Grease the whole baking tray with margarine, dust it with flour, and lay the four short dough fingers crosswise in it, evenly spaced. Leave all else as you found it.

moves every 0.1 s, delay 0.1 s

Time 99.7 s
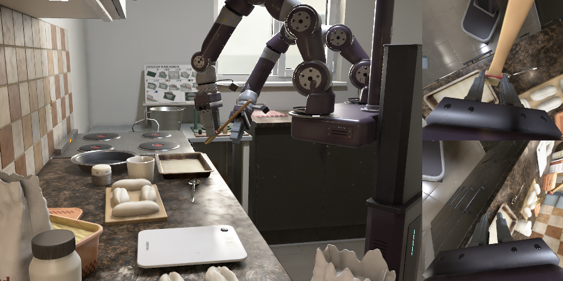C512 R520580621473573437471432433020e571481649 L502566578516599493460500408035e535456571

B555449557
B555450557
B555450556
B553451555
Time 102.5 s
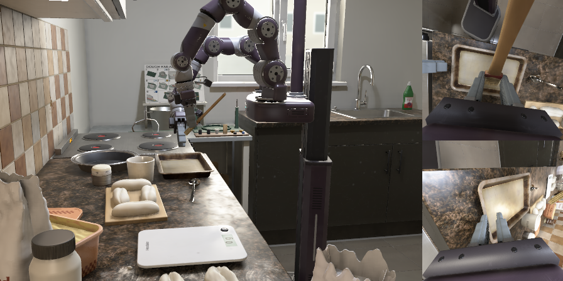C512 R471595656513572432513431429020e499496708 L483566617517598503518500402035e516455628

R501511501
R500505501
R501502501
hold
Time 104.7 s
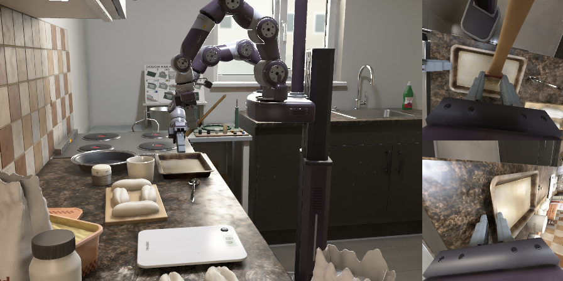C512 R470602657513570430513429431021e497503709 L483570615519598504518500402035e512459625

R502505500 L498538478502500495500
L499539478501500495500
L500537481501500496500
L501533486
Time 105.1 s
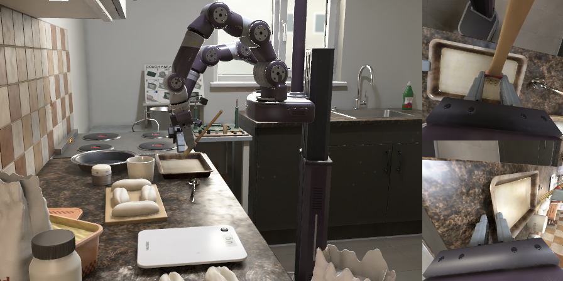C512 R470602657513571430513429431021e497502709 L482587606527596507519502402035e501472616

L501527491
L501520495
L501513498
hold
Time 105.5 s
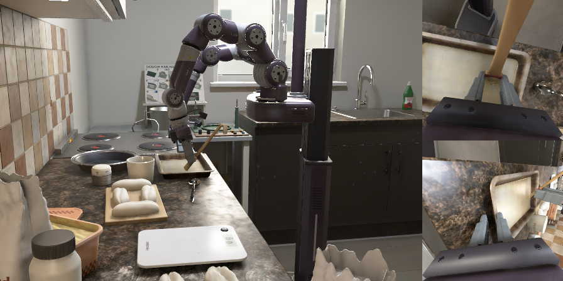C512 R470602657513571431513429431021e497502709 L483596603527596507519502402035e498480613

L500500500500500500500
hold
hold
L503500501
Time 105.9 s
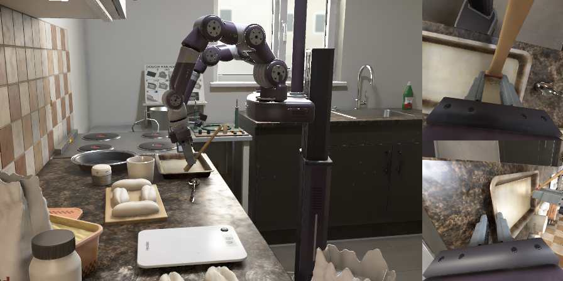C512 R470602657513571431513429431021e497502709 L483596603527596507519502402035e498480613

L515502504501501497500
L527503506501501494500
L532501506501500493500
L530500506502500493500
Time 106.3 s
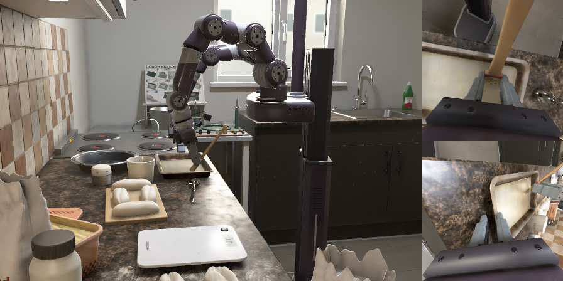C512 R470602657513571430513429431021e497502709 L491597605532595507518502402035e499479613

L509499503501500497500
L485499498500500502500
L470501495499500505500
L471502495499500506500
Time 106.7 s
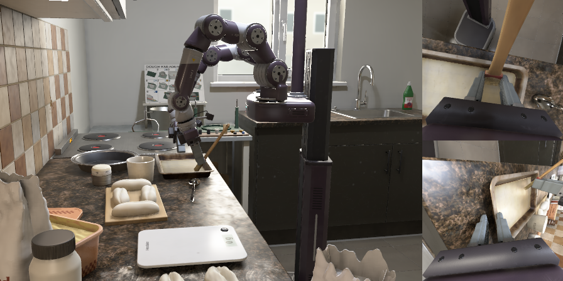C512 R470602657513571431513429431021e497502709 L488597604531595508518502402035e498480613

L494501500500499502500
L518501504501500498500
L533499506501500494500
L534498504501500493500
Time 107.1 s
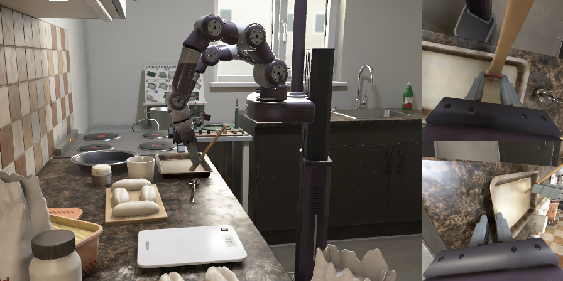C512 R470602657513571430513429431021e497502709 L491597605532594508518502402035e499479613

L523497489499500495500
L510497475496500498500
L493499477496500501500
L479501487497500504500
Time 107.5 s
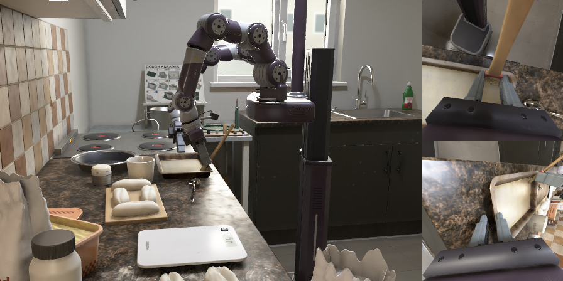C512 R470602657513571431513429431021e497502709 L495596598535593505518499402035e501479609

L470501493498500506500
L472501496499500506500
L499501501500500501500
L522500504500500497500
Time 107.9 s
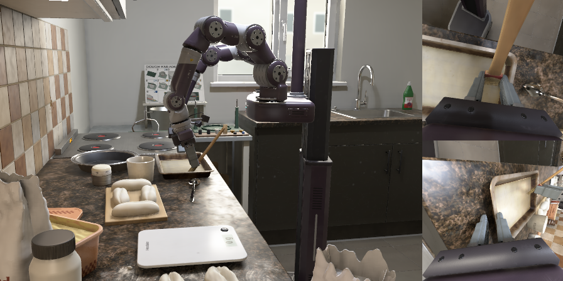C512 R470602657513571431513429431021e497502709 L487597596530595504518498402035e499481609

L507500501500500500500
L479501496499500504500
R502506501 L475501496499500504500
hold
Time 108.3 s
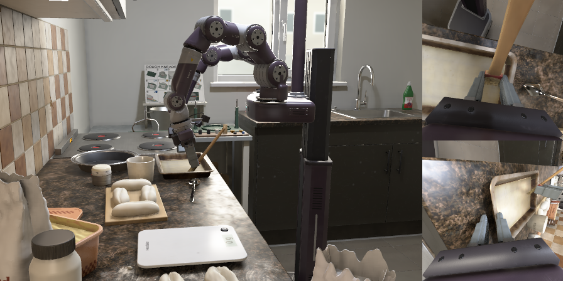C512 R470602657513571430513429431021e497502709 L483597595528596503518498402035e498482609

hold
hold
L497493499500501502500
L492487497500502503500
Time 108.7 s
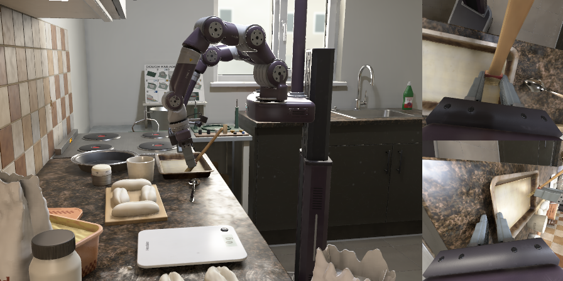C512 R470602657513571430513429431021e497502709 L482595595526597503517498402035e499481609

L486488494500503506500
L481495492500503508500
L480501489500502507500
L483504489499502504500
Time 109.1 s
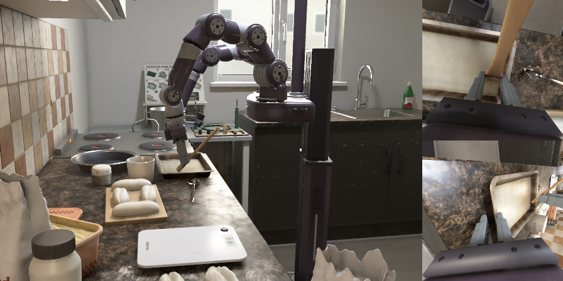C512 R470602657513571430513429431021e497502709 L475594591518598503514500401035e499480608

L489504491
L494503494
L497501497
hold
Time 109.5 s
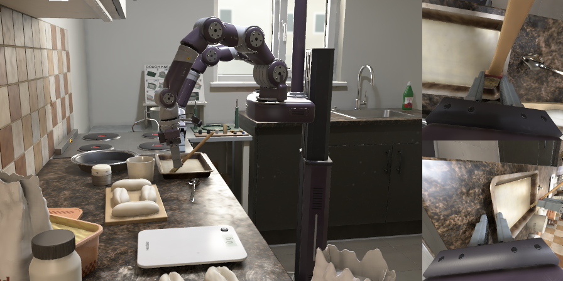C512 R470602657513571430513429431021e497502709 L471596588516599502513500401035e498482607

hold
hold
L508499502501499498500
L522499505502498494500
L531498507502497492500
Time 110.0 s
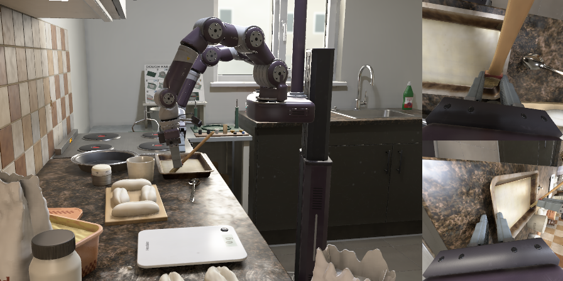C512 R470602657513570430513429431021e497502709 L474596589518598503514500401035e498482607

L534498508502496491500
L535498508502496490500
L535498507502496489500
L532497507502496490500
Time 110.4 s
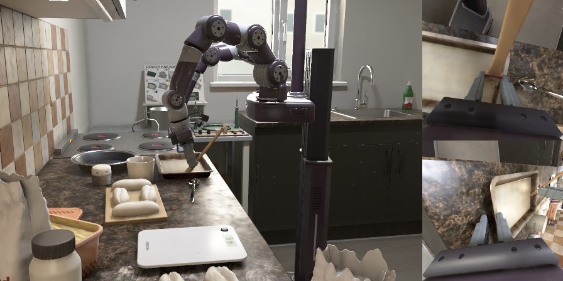C512 R470602657513571430513429431021e497502709 L488595592531595507519501402035e501480606

L530497506502496491500
L516497503
L493498499499501501500
L475499495498503506500
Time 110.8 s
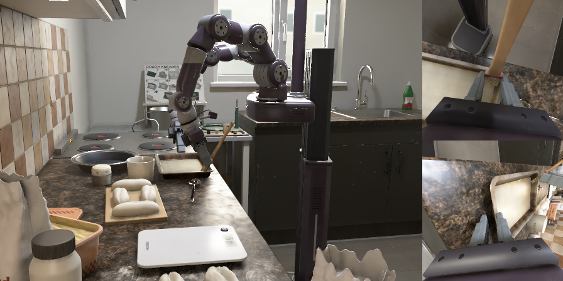C512 R470602657513571430513429431021e497502709 L497594593539591510523501403035e501480605

L466500493498504509500
L464500492498504510500
L463500491497504511500
L465501492497504510500
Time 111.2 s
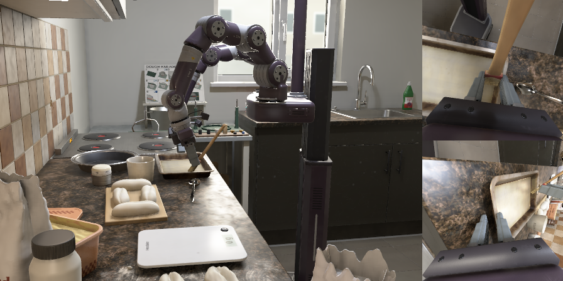C512 R470602657513571430513429431021e497502709 L483594590529596506518501402035e499482606

L467502492497503510500
L482502495498502506500
L506500500499499499500
L524499505500497494500
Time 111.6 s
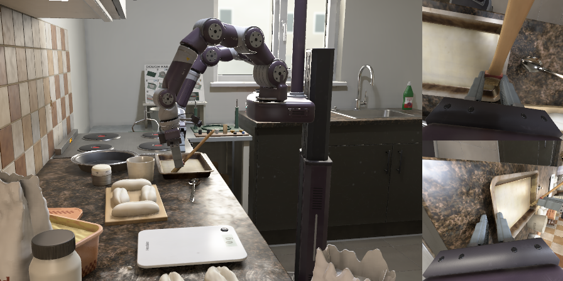C512 R470602657513570430513429431021e497502709 L474595588521598504515501401035e498483606

L534499507501496491500
L538498508502496490500
L539498509502496489500
L536498510502496490500
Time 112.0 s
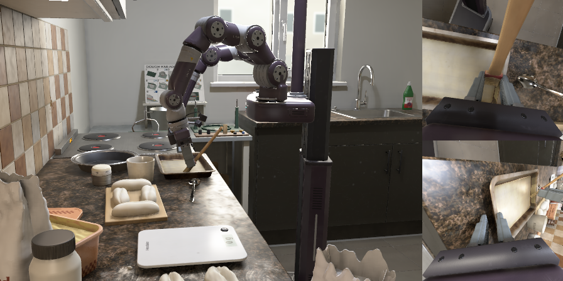C512 R470602657513570430513429431021e497502709 L487595591531595507519501402035e500481605

L532497509502496491500
L517497505501498495500
L494498500499501501500
L475498496498503506500
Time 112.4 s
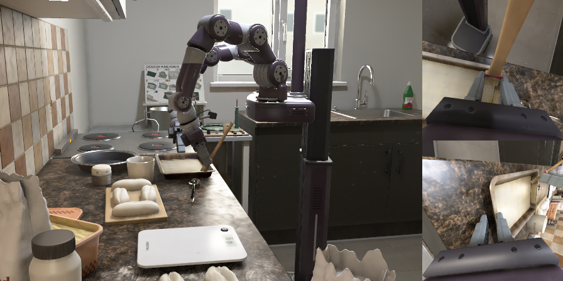C512 R470602657513571430513429431021e497503709 L496594593539591510523501403035e501480605

L467499493498504509500
L465500492498504510500
L463501492498504510500
L465501493498504510500
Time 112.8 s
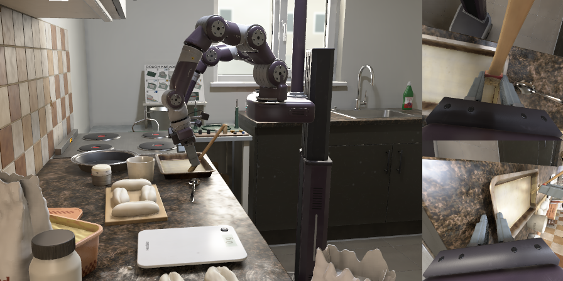C512 R470602657513571430513429431021e497502709 L480595590527596505517500401035e499482606

L469502493498503509500
hold
L507500502500500499500
L526499506501498494500
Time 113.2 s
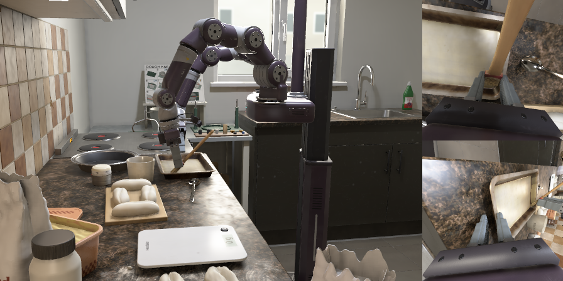C512 R470602657513570430513429431021e497502709 L473595588520598503514500401035e498483606

L534498507502496492500
L537498508502496490500
L539498508502496489500
L537498508502496489500
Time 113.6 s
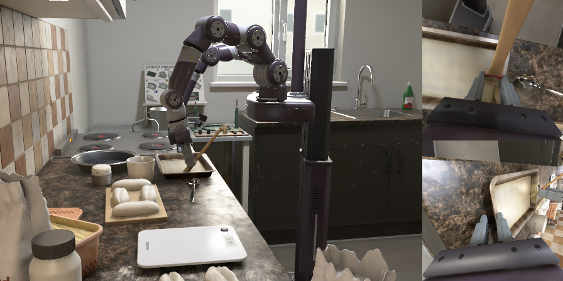C512 R470602657513570430513429431021e497502709 L487595591531595507519501402035e500481605

L533497508502496491500
L524498507501497493500
L512498504
hold
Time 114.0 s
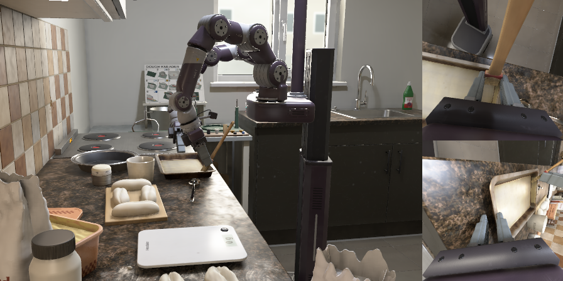C512 R470602657513571430513429431021e497503709 L498594594540591510524501403035e502480605

L500499501
hold
L497499500
L491499498500499500500
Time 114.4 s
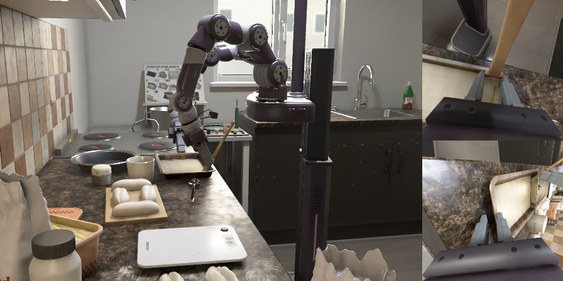C512 R470602657513570430513429431021e497502709 L498594594541591510524500403035e502480605

L485499496
L481499495
L479500495499500500500
L480500495
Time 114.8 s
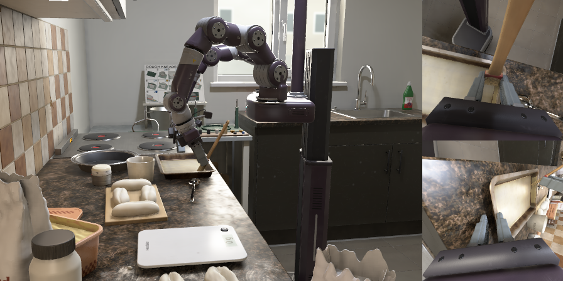C512 R470602657513570430513429431021e497502709 L491594592541590512525501403035e498484604

L489501497
L504501500
L516500503
L524500504
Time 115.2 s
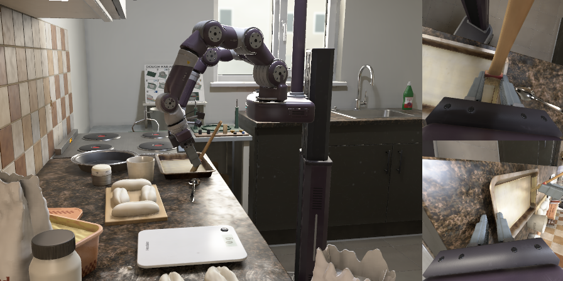C512 R470602657513570430513429431022e497502709 L489595592541591511525501403035e499484604

L524499504
L523499505
L513498503
L497498499
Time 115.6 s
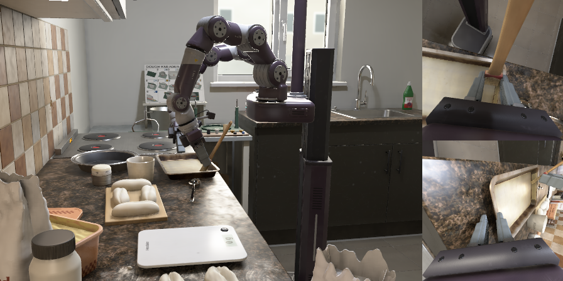C512 R470602657513570430513429431021e497502709 L498595593541591511525500403035e502481604

L485498497
L479499496
L479500496
L480500496
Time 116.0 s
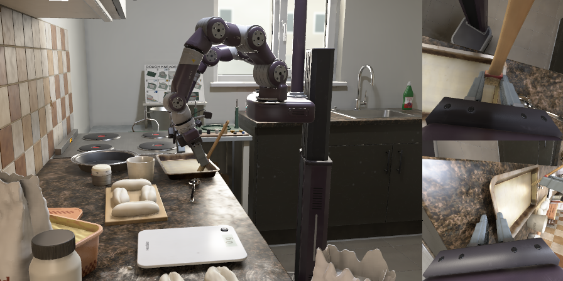C512 R470602657513571430513429431021e497502709 L490594591542590511525500403035e498484604

hold
L505500502
L518500504
L523499504
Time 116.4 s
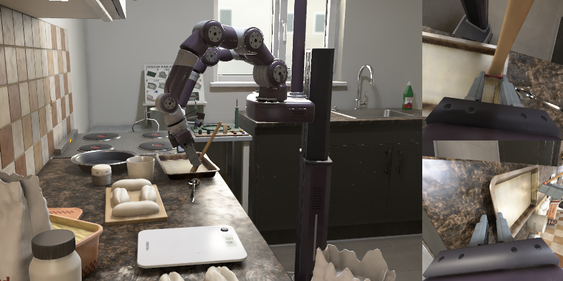C512 R470602657513570430513429431021e497502709 L489595591541591511525500403035e499484604

L523498504
L522498504
L516499503
R502504499 L508499502
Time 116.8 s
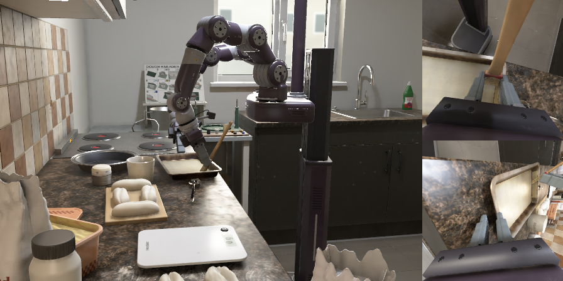C512 R470603657513571431513429430020e497503709 L498594593541591511525500403035e502481604

R502503499 L503499501
R502504500
R502505500
hold
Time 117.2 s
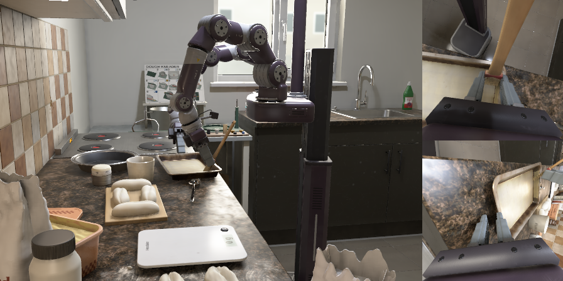C512 R470603657513571431513430430021e497503709 L499594593541591511525500403035e502480604

R502505499
hold
R503501499502497501500
R504492500502492501500
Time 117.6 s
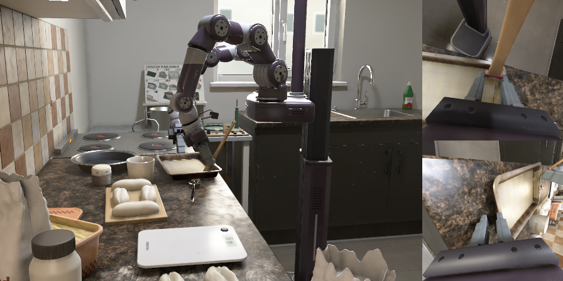C512 R470603657514571431514430430020e497503708 L499594593541591511525500403035e502480604

R503488497502491501500
R501490493
R500495493
hold
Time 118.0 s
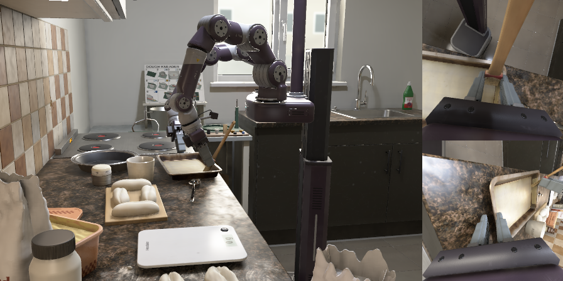C512 R470600655519573434520431430020e497501707 L499594593541590511525500403035e502480604

hold
hold
R501501501
R500503501499499500500
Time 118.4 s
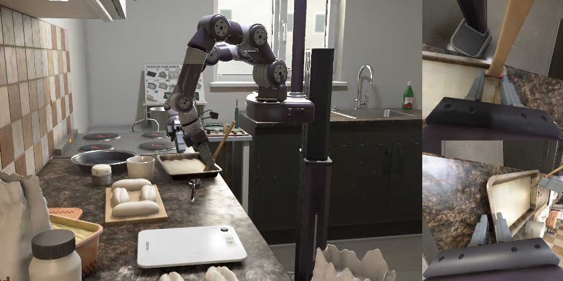C512 R470600654519573434520431430020e497502707 L499594593541590511525500403035e502480604

R500505502
R500505502
R501505501500500500500
R501506501
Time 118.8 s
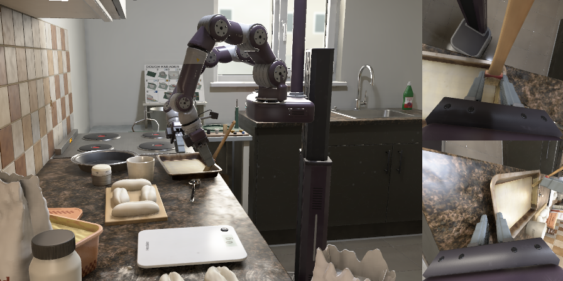C512 R470602655520572433521430431021e496504707 L499594593541591511525500403035e502480604

hold
hold
hold
hold
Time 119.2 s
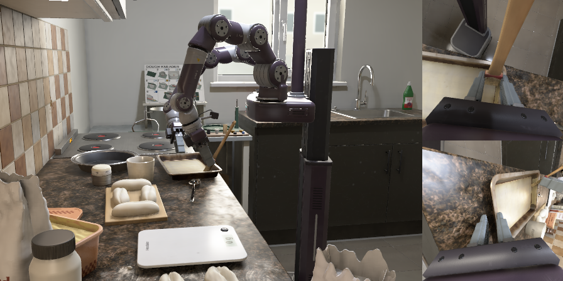C512 R470602655521571433521430432021e496505707 L499594593541591511525500403035e502481604

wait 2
L492494501499499502500
L482491502498499505500
R502506501 L469495502497499509500
L459502502497498512500
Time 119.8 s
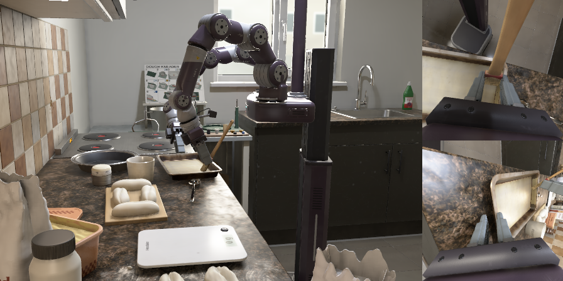C512 R470602655521571433521430432021e496505707 L494593593537593509526499403035e502479606

L459504502497498513500
L465504501497499512500
L474503501498499509500
L480501500499499506500
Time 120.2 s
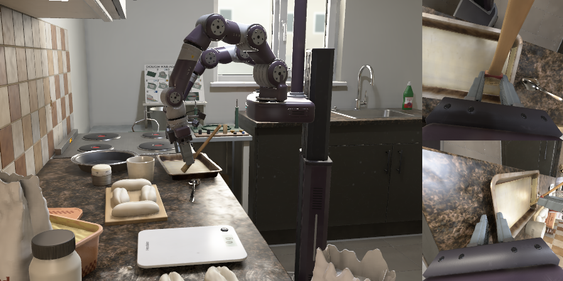C512 R470602655521571432521429432021e496505707 L478594594521598506528500404035e499480608

R502505501 L486500499
L489500499
L491500498
L491500498499500501500
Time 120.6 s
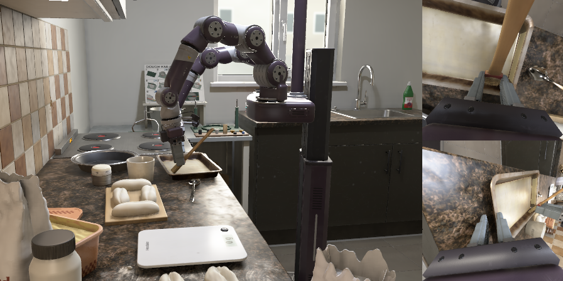C512 R470602655521571433520430432021e496505707 L472595593517598505529500404035e497482608

L491499498
L490500497
L489500496
R502506501 L492499497
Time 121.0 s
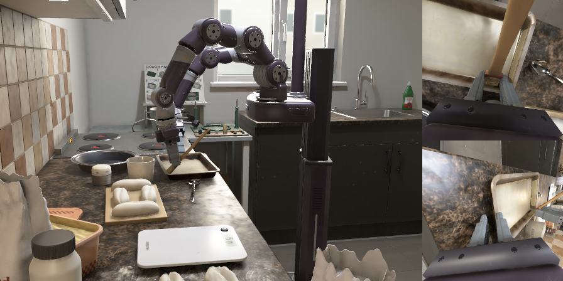C512 R470602655520571433520430432021e496505707 L468595592517598505529500404035e496484608

L502493501
L511487504
L516487505
R502505501 L512490504
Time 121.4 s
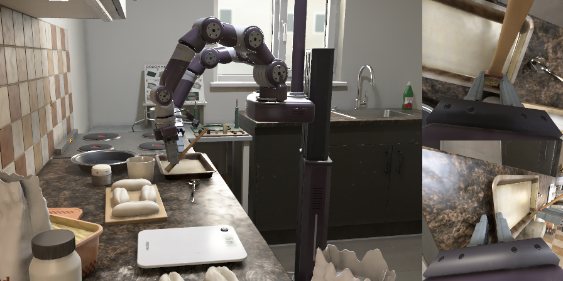C512 R469602654520571432520429432021e496505707 L470592593516599504529500404035e499479609

L507495503
R502506501 L503498502
hold
hold
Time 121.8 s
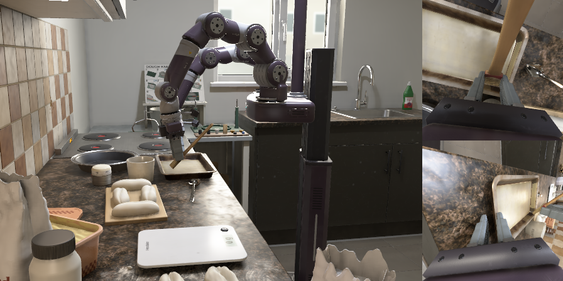C512 R469602654520571432520429432021e496505707 L472590593517599505529500404035e499478610

L515501500501501495500
L530503501503501491500
L542505501504501488500
L547505501504502486500
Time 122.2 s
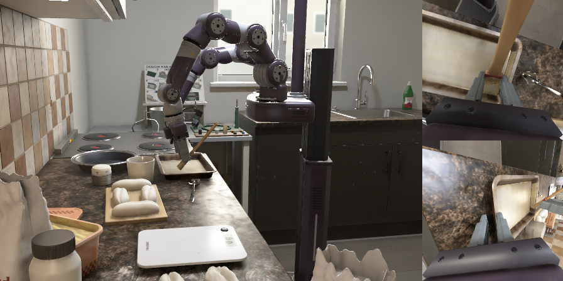C512 R469602654520571432520429432021e496505707 L482592593527596508527500404035e500479607

L544504500504502487500
L536504500503502489500
L526503499
L517502499
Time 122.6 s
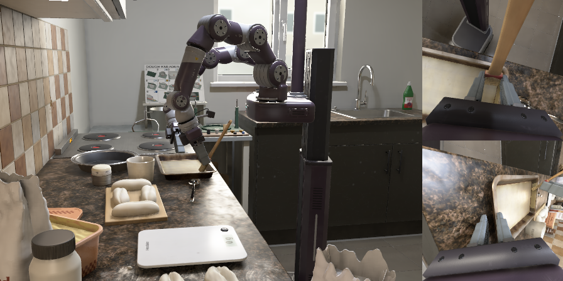C512 R469602654521571432520429432021e496505707 L498594593541591511525501403035e502481604

L509500499
hold
L501499501500500499500
hold
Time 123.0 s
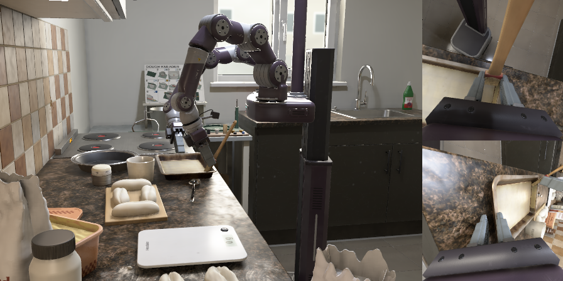C512 R469602654520571432520429432021e496505707 L500594592542590511525500403035e503480604

hold
L501499501
L505500507499500501500
L508500510
L503499501
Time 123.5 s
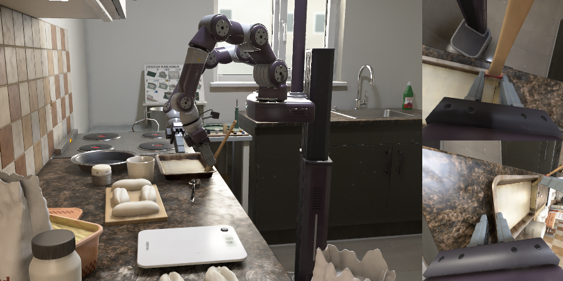C512 R469602654521571432520429432021e496505707 L501594594541591510525500403035e503479605

L496499492
L500500498
L507500509
L503499504
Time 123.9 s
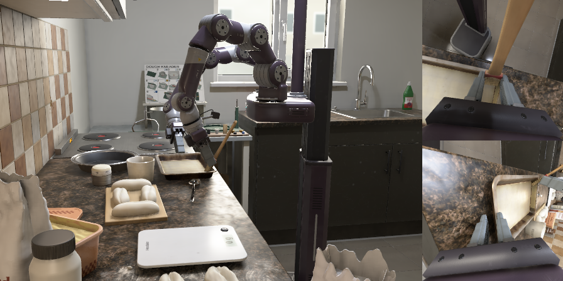C512 R469602654521571433521429432021e496505707 L501594593541591510525500403035e503479605

R502505501 L496499492
L499500498500499500500
L507500509
R502506501 L503499504
